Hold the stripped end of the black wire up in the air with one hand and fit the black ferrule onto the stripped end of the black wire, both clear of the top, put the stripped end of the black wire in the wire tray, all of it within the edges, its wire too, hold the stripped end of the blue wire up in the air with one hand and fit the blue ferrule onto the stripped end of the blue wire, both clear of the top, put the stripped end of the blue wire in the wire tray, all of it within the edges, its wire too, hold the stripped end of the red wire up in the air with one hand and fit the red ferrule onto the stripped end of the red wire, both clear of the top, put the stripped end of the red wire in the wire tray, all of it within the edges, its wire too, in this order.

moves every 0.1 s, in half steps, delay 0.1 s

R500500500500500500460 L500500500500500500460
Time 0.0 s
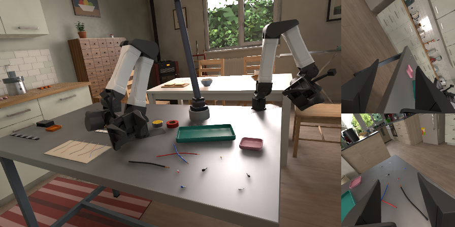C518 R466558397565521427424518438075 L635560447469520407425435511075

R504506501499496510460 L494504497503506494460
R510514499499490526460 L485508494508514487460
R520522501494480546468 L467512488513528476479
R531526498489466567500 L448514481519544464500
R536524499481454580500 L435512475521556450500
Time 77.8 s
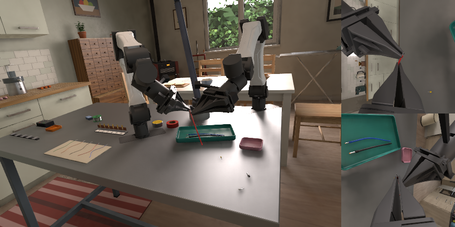C518 R510554416572570496568429485004 L508549412421535450530594518002

R490498428481524508500 L471470569510532513500
R491498416471522508500 L467468582510538513500
R492496408463520507500 L466468590510540513500
R493494404459518507500 L465468596510544513500
R495494400457518506500 L465468598
L465468598510546513500
R496492411459516507500 L468470589509540511500
R498492453480508501500 L486480543505520507500
R501492496500502498500 L504490497500498502500
R501492504502500498500 L508490489498494502500
R500494502 L505488491498496502500
R500496500 L503488492
R500496498500502500500
hold
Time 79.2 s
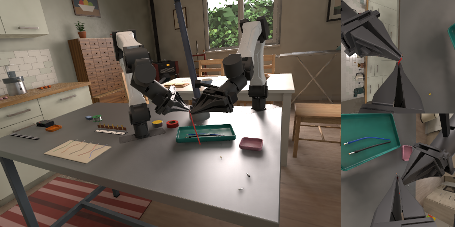C518 R509554415571570495568429480004 L508549412420535451529594519002

hold
R500496498500502500513
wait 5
R493490505502498500500
R486486512504494501500 L500486498
R469484518505490505500
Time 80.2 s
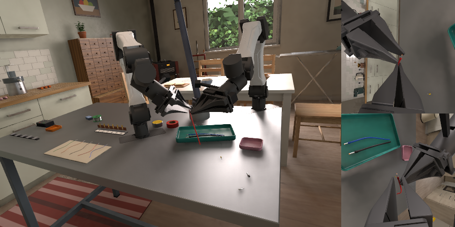C518 R509554415571570495568429480017 L508549412420535451529594519002

R451480516502490512500 L500486498498500502500
R432476495495492524500 L505488505496502499500
R419478473485492538500 L510492513495506495500
R418486434467496552500 L513492524487512488500
R426496405453498562500 L515494536479522479500
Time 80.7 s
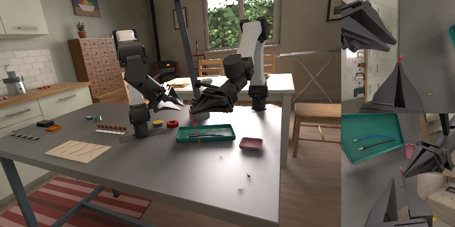C518 R502550415567574496573434482017 L508549412420534451529594519002

R436504390447500565500 L523506552469536461500
R445506386445504565500 L534518565461548448500
R456504379443504561500 L539524570454558439500
R464500378442506557500 L539518568448566438500
R475508390449506550500 L538508564445572442500
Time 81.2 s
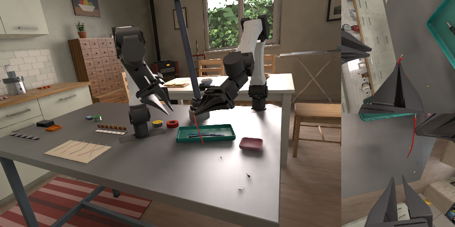C518 R494550402544587478589454495017 L510552418420542457545589504002

R482518407456504544500 L536504563444576448500
R492520428467502534500 L536518563450580449500
R499518449474500525500 L536534561456584452500
R502520470486498516500 L538534560458586454500
R506520487494496511500 L537530555457588458500
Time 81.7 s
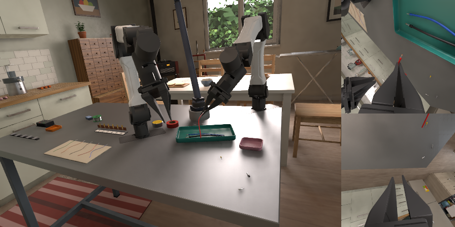C518 R492552387521587455597477502017 L517558427424560473565563458002

R504520497 L537530551459590462500
R504520501501496506500 L536532549460590466500
R502518500501496504500 L534534545462592471500
R500516500 L533536543463594475500
L529534538464596479500
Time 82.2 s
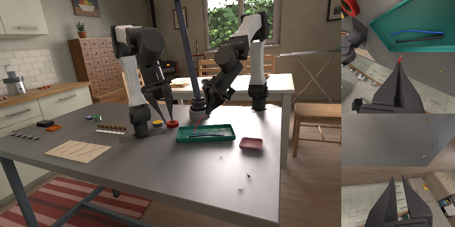C518 R493552386519586453598480504017 L522561433430571490547535419002

L523532535466598483500
L520532535467598488500
L516534534469600492500
L515546540473598494500
L514558542476596497500
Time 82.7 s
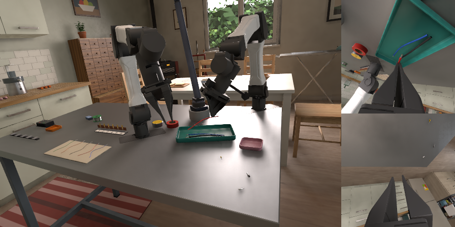C518 R493552386520586454598480504017 L527566438438578508503513401002

L506566533478588501500
L497570526479576503500
L497580524
L500584528498534500500
L504572527506516497500
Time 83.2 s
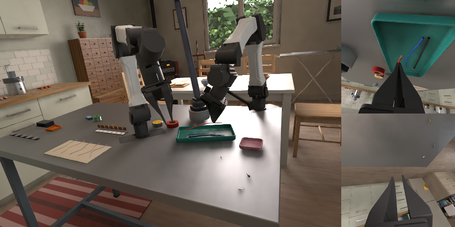C518 R493553386520586454598480504017 L528575442446581522460499408002

L505556523508506497500
L500536516
hold
L496518512504502501500
L495516509
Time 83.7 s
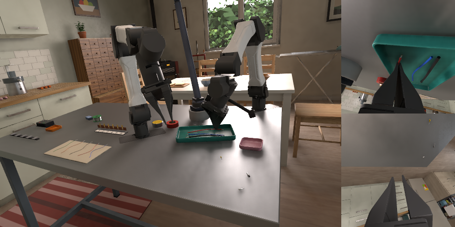C518 R493553387519586454598480504017 L530582445449582527456502410002

L495516509504502501518
hold
hold
hold
L497510510
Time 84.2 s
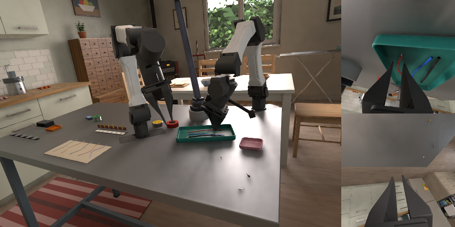C518 R493553387519586454598480504017 L530583445449582527456502410020

L506488513503500496500
L518458515501498492500
L527428512498492486500
L536398505489486480500
L537378495470476482500
L541378495452470485500
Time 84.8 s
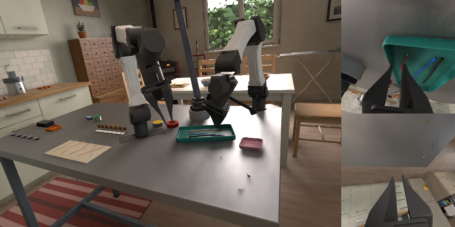C518 R493553387519586454598480504017 L532579446453584528457506410020

L549396509447468489500
L554418521450470493500
L553454529460474497500
L541474526472482500500
L524486519482490502500
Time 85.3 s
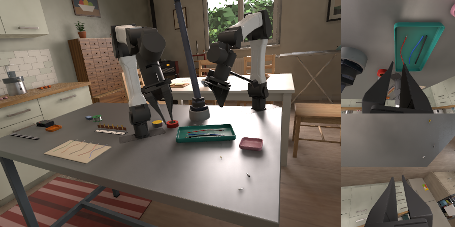C518 R493553387519586454598480504017 L539559449454589499468482407020

L512492516487496504500
hold
L501498506494500503500
hold
hold
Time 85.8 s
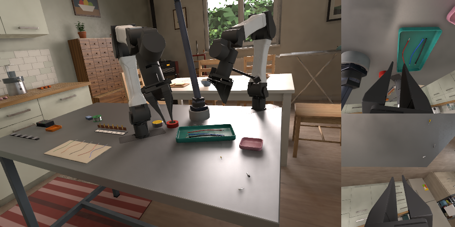C518 R493553387519586454598480504017 L542558453454589492471476407020

hold
hold
hold
hold
hold
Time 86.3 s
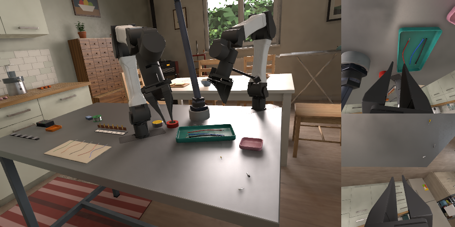C518 R493553387519586454598480504017 L542558453454589492471476407020

hold
hold
hold
hold
hold
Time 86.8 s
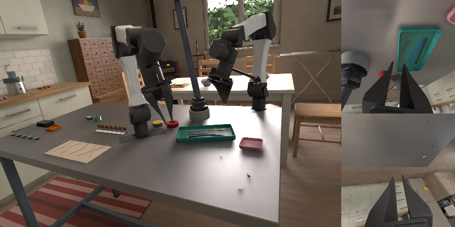C518 R493553387519586454598480504017 L542558453454589492471476407020

done
